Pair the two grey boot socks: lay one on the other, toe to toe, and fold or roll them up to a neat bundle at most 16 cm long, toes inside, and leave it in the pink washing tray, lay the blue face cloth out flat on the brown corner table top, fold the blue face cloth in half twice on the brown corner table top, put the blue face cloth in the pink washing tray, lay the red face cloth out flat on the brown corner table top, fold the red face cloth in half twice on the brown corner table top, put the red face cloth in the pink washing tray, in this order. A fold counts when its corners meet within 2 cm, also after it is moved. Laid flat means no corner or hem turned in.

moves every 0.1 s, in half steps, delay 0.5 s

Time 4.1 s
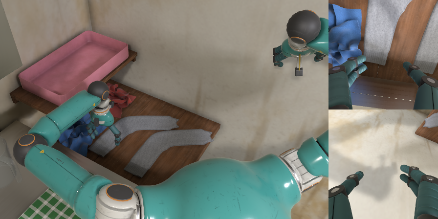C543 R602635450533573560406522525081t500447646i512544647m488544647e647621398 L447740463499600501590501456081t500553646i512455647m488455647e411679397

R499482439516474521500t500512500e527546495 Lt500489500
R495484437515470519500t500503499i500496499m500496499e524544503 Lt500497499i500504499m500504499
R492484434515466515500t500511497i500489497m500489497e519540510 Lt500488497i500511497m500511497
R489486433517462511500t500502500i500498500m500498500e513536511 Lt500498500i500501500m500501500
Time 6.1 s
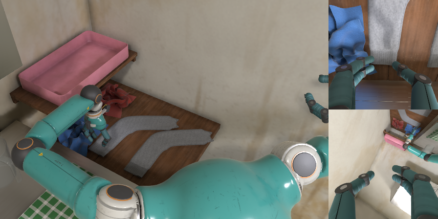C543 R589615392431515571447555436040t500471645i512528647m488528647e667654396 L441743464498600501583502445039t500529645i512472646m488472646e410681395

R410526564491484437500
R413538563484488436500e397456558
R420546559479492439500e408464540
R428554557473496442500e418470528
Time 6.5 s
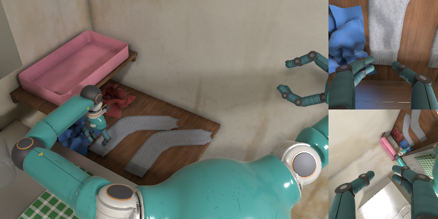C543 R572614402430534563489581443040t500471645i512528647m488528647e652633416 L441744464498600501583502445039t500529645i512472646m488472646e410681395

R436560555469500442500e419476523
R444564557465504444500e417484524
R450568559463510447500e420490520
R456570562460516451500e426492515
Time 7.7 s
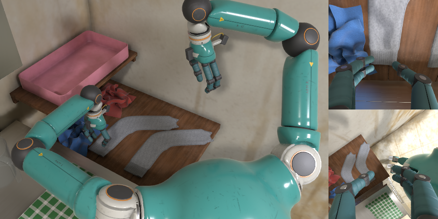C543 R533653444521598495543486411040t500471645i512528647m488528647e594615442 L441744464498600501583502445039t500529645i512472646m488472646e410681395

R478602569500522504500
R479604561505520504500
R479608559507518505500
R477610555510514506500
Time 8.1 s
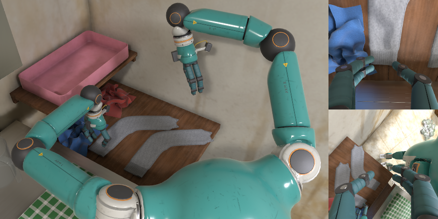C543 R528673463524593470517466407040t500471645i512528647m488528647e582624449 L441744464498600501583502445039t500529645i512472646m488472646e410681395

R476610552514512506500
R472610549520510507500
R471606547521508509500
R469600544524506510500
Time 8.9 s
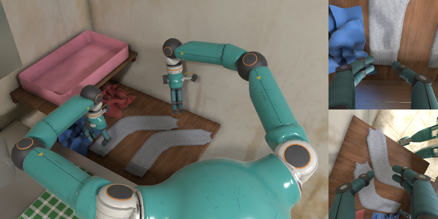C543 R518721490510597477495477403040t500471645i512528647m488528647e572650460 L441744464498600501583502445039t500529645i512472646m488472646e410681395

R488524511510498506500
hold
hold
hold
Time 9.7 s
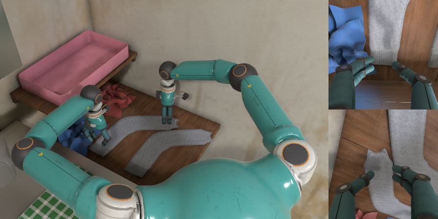C543 R509744500500600498496498400040t500471645i512528647m488528647e568662462 L441744464498600501583502445039t500529645i512472646m488472646e410681395

R502540512 L500540500
R503530510 L500530500
R500516504 L500518500
R500508500 L499508498
R500506500 L499506498
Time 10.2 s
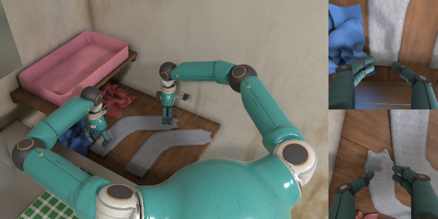C543 R509747502500600498496498400040t500471645i512528647m488528647e567666462 L441747464499600501583502445039t500529645i512472646m488472646e410684395

R500508500
L498506501
Rt500499501
hold
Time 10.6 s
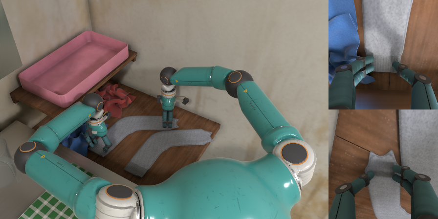C543 R510753504500600498496498400039t500472645i512528647m488528647e565669462 L441753464499600501583502445039t500529645i512472646m488472646e411686395

hold
Lt500501501
Rt500505500i500495500m500495500 Lt500496500i500504500m500504500
hold
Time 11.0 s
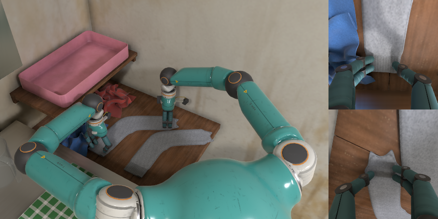C543 R510753504500600499496499400040t500471645i512528647m488528647e565670462 L441753464499600501584502445039t500528645i512472646m488472646e411686395

R500504500t500505500 L498506501500500500500t500496500i500504500m500504500
Rt500505500i500495500m500495500 L498504501t500496500i500504500m500504500
Rt500505500i500495500m500495500 Lt500496500i500504500m500504500
R499504498497500499500t500505500 Lt500496500i500504500m500504500
Rt500505500i500495500m500495500 Lt500496500i500504500m500504500
Rt500505500i500495500m500495500 Lt500496500i500504500m500504500
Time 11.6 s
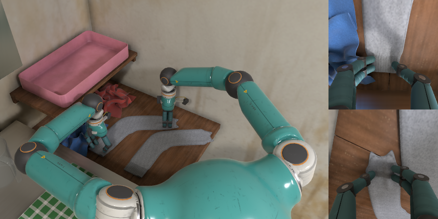C543 R510753504500600499496499400033t500474646i512525646m488525646e565670462 L441753464499600501583501445034t500527645i512475646m488475646e411686395

R500506500t500505500 L499506498501500502500t500496500i500504500m500504500
R500506500498500501500t500505500i500495500m500495500 Lt500496500i500504500m500504500
Rt500505500i500495500m500495500 Li500504501m500504501
R502506499497500499500t500505500 Lt500497501i500504501m500504501
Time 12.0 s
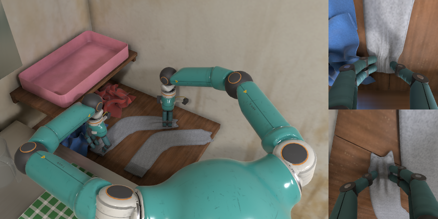C543 R510753504500600498496498400024t500479645i512520646m488520646e565670462 L441753464499600501583501445027t500523645i512479646m488479646e411686395

Rt500505500i500495500m500495500 Lt500497501i500505500m500504500
Rt500505500i500496500m500495500 L498506501t500496501i500506500m500505500
Rt500505500i500495500 Lt500495500i500506500m500505500
Rt500505500i500495500m500495500 L498506501t500495500i500505500m500505500
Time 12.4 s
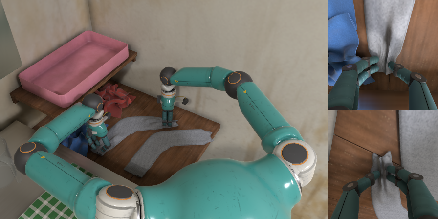C543 R510753504499600498496498400013t500485645i512515646m488515646e565670462 L441753464499600501583502445018t500518645i512483646m488483646e411686395

Rt500505500i500495500m500495500 Lt500495500i500506500m500505500
Rt500501500i500495500m500494500 Lt500495500i500506500m500505500
Ri500494499m500493499 Lt500495500i500506500m500505500
Ri500493499m500498499 Lt500499500i500507500m500506500
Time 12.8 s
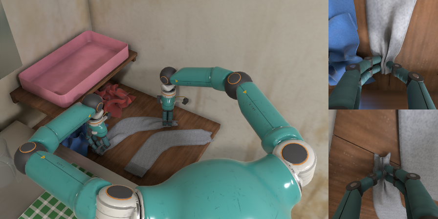C543 R510753503500600497496497400004t500490645i512511646m488511647e565670462 L441753464499600501583502445010t500515646i512488647m488488647e411686395

Ri500493499 Li500507499m500507499
R503502501t500505498i500497498m500496498 L500502500t500497499i500504499m500503499
R508482498t500508496i500495497m500493497 L508482494t500492497i500506497m500505497
R517458493501500497500t500512495i500492496m500490497 L518458488t500488495i500508495m500507496
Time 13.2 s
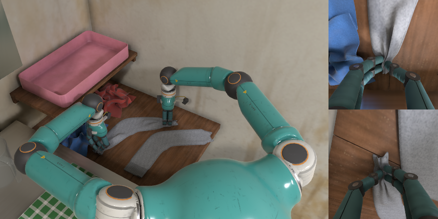C543 R510753503500600497496497400001t500491647i512508648m488509648e565670462 L441753464499600502583502445001t500511646i512493647m488492647e411686395

R530440479502498495500t500513494i500491496m500490496 L533442478501498502500t500486494i500510495m500509496
R542446468500496491500 L548448467
R556472461501496488500 L562472460499496503500
R563494457501496488500 L570494453499496503500
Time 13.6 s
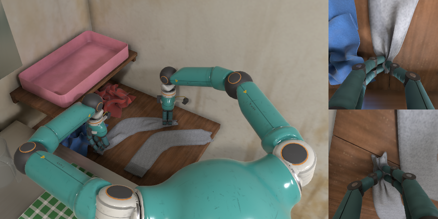C543 R510752503500600496496496400000t500490647i512506647m488508647e565670462 L441752464499600501583502445000t500512647i512495648m488495648e411686395

R567502455501496488500 L575502450501496502500
R566502453501496488500 L575504450501496502500
R566506453500496487500 L575508450501496502500
R561512458500496487500 L571516455
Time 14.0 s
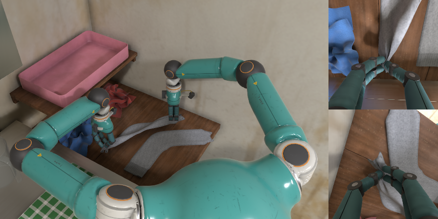C543 R519741497506600498498498400000t500491646i512506647m488506647e576657462 L452741457497600502584504447000t500510646i512495647m488495647e410680395

R548532467500498491500 L554534464498498501500
R531548477499498494500e504510503 L535550477498498501500
R519548485500498496500 L524548485
R511536492 L515536490
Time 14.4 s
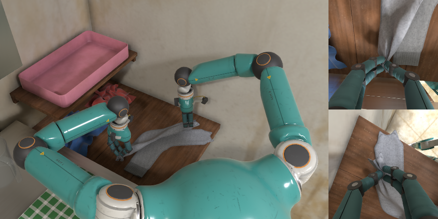C543 R532741487513599499501499400000t500491646i512506647m488506647e585652462 L466741447495600503586506449000t500510646i512495647m488495647e411682396

R506520494499500498500 L506520494
R502506499
hold
R502504499
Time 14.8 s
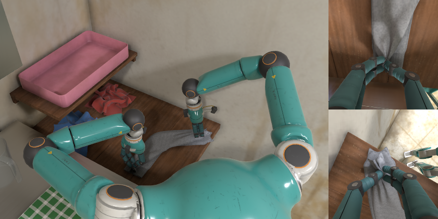C543 R542749481520598499503498400000t500491646i512506647m488506647e590651462 L477749440494600503586506450000t500510646i512495647m488495647e415687401

R500500500 L500500500500500500500
hold
hold
hold
hold
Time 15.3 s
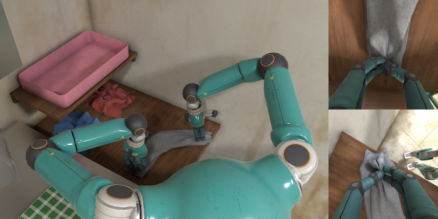C543 R543752480520598499503498400000t500491646i512506647m488506646e589652462 L478752439494600503587507450000t500510646i512495647m488495647e416689401

L500500500
hold
R500500500
hold
L500500500
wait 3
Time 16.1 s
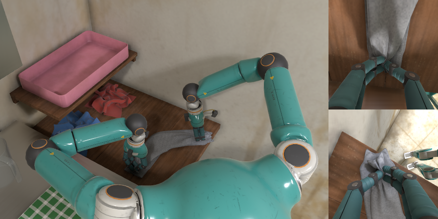C543 R543752480521598499503498400000t500491646i512506647m488506647e589652462 L478752439494600503587507450000t500510646i512495647m488495647e416689401

Rt500511495m500492497 Lt500488495i500509496m500508497
Rt500506497i500497498m500497498 Lt500493497i500504497m500503498
Rt500498498i500505499m500505499 Lt500502498i500495498m500494499
Rt500493499i500509500m500510500 Lt500507499i500489499m500489499
Rt500492500i500510500m500510501 Lt500508500i500489500m500489500
Rt500493501m500509501 Li500490501
Rt500497500i500503500m500504500 Li500496500m500497500
Rt500499500m500501500 Lt500501500i500499500m500499500
Li500501500
hold
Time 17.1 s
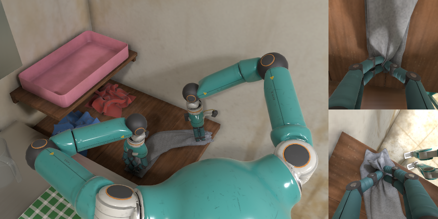C543 R543752480521598499503498400004t500489645i512510646m488509646e589652462 L478752439494600503587507450003t500512645i512492646m488491646e416689401

hold
R497482499501504502500t500495500i500505500m500506500 L497482499500494500500t500505500i500495500m500494500
R491462500501510502500t500486500i500514500m500514500 L493460499500488500500t500514500i500486500m500486500
R482444501503518501500t500479500i500521500m500521500 L487436500499482498500t500521500i500478500m500478500
R472442499504526503500 L482426501499474498500t500526500i500473500m500474500
R462464500503536505500 L476442502499464498500t500525500i500474500m500474500
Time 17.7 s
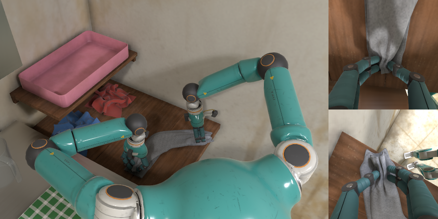C543 R543752480521598499503498400017t500483645i512516646m488516646e589652462 L478752439494600503587507450016t500518645i512484647m488484646e416689401

R456492499504544507500 L471466502501458497500
R454506500504546507500 L467478502501454497500
R452504499506546506500 L467478502499454498500
R452506499506546506500 L469480501499454498500
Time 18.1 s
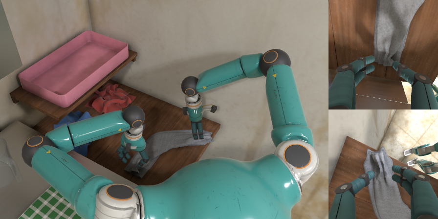C543 R540742480519598498492500400046t500468646i512531647m488531647e590648461 L476741439495600502592506460047t500533646i512469647m488469647e415685400

R452506499506546506500 L470480503501454497500
R452506499504546507500 L470480503501454497500
R453504500505546509500 L470478503501456497500
R454504500506544508500 L469478501501458497500
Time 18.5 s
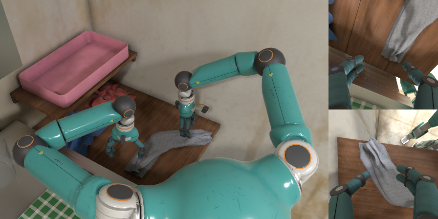C543 R530740480513599496460501408059t500461645i512537646m488537646e585647461 L470733439496600501600504492088t500553646i512448647m488448647e411680397

R458506498506542506500e467496493 L470480500501460497500
R463506499503536505500 L476484502499464498500
R468504499503530505500 L480486501499468498500
R475502500502524504500 L483488502501476497500
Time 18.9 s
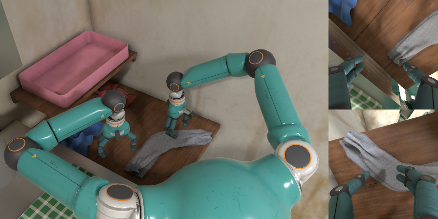C543 R519741480507600496431502428059t500461645i512537646m488537646e578648461 L463728440498600500596502527089t500554646i512447647m488447647e408677392

R481500499502518504500 L487492500499482498500
R490502499501510502500 L493496499500490500500
L498498501
hold
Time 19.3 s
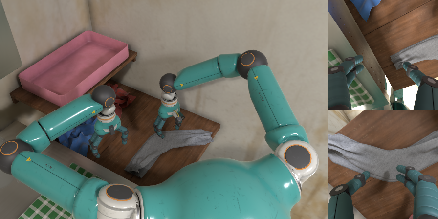C543 R510742480501600498412500452059t500461645i512537646m488537646e571648459 L457724440500600500584500554089t500554646i512447647m488447647e405674387

hold
R501502502
R504520503
R507540505
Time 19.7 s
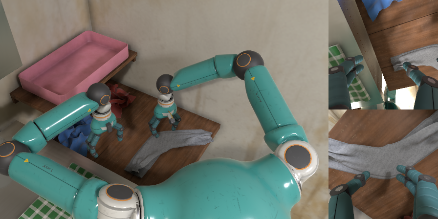C543 R506743480499600499407499462059t500461645i512537646m488537646e568648459 L455723440501600500578500563089t500554646i512447647m488447647e404673385

R506544506
R505536504
R503524501
R502512499
R500506500
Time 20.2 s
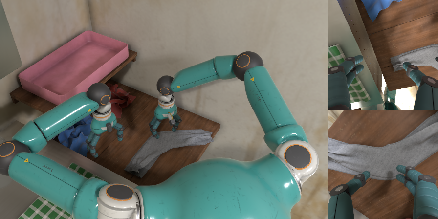C543 R507746480499600499408499462059t500461645i512537646m488537646e568649459 L455723440500600500578500563089t500554646i512447647m488447647e404673385

R501508502m500501500
Ri500501500
hold
hold
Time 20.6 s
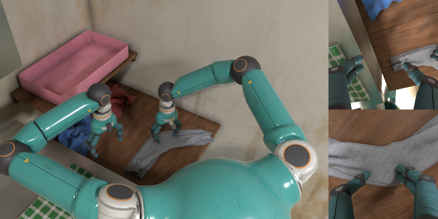C543 R508752481499600500408499462059t500461645i512537646m488537646e568654460 L455723440500600500578500563089t500554646i512447647m488447647e404673385

Rt500505500i500495500m500495500
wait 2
R502504499t500505500i500495500m500495500
Ri500495500
R502506499t500505500m500495500
Rt500505500i500495500
Ri500495500m500496500
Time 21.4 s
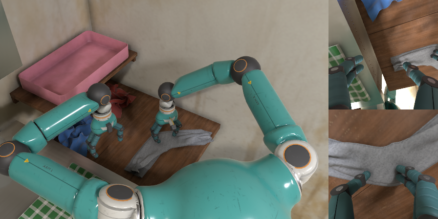C543 R508752481499600500408499462056t500463645i512536646m488536646e568654460 L455723440500600500578500563089t500554646i512447647m488447647e404673385

Rt500505500m500496500
Rt500505500i500495500m500496500
R502506499498500501500i500495500m500496500
Rt500505500m500496500
Ri500495500m500496500
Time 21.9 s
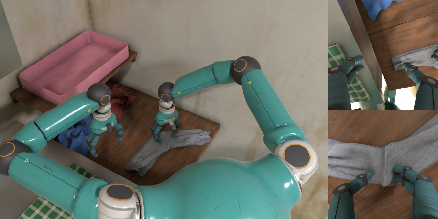C543 R508752481499600500408499462046t500468645i512531646m488531646e568654460 L455723440500600500578500563089t500554646i512447647m488447647e404673385

R500506500501500502500t500504500i500495500m500496500
Rt500504500m500496500
R502508499498500501500t500504500i500495500m500496500
R502506499t500504500i500495500m500496500
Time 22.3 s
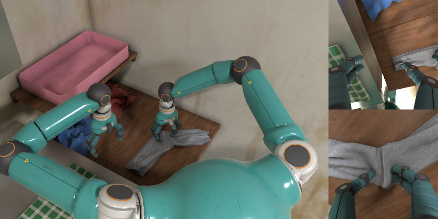C543 R508752481499600499408498462038t500472645i512527646m488527646e568654460 L455723440500600500578500563089t500554646i512447647m488447647e404673385

R502506499498500501500t500504500i500495500
Rt500504500i500495500m500496500
Rt500504501i500495500
Rt500504501i500495500m500496501
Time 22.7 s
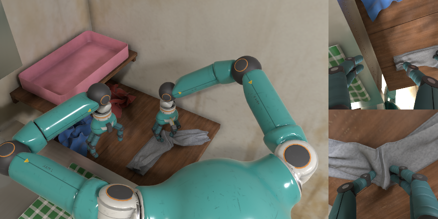C543 R508752481498600500408498462030t500476645i512522646m488523646e568654460 L455723440500600500578500563089t500554646i512447647m488447647e404673385

Rt500504501i500495500
Rt500505500i500495500m500496501
Rt500506500i500494500m500495500
Rt500506500i500494500m500494500
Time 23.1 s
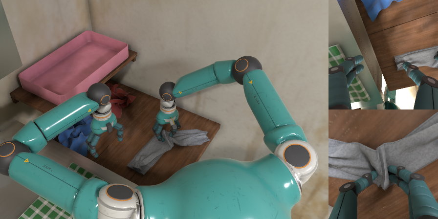C543 R508752481497600499408497462022t500480645i512518647m488519646e569654460 L455723440500600500578500563089t500554646i512447647m488447647e404673385

Rt500506500i500494500m500494500
Rt500501499i500493499m500494499
Rt500500499i500492499m500493499
Ri500492499m500493499
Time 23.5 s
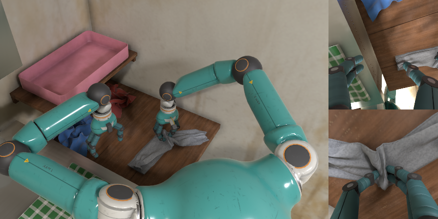C543 R508752481497600499408497462014t500483646i512514647m488516647e569654460 L455723440500600500578500563089t500554646i512447647m488447647e404673385

Ri500497499
Rm500494500
R503508501t500501499m500493499
Rm500493499
Rt500505498i500494498m500496498
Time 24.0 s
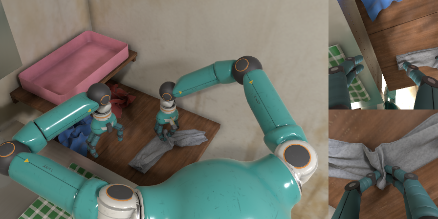C543 R508752481497600499408497462007t500485646i512508648m488509647e569654460 L455723440500600500578500563089t500554646i512447647m488447647e404673385

Rt500510497i500492497m500494497
Rt500513495i500489495m500491495
R500500500500500500500
R496486497
R494464492
R486436487
R483412484
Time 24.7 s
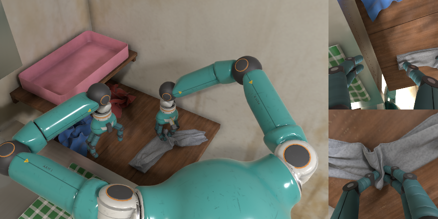C543 R507752481497600499408497462005t500485646i512507647m488505647e569654460 L455723440500600500578500563089t500554646i512447647m488447647e404673385

R476402477499498498500
R469404467499492498500
R461414457499486498500
R455424447501480497500
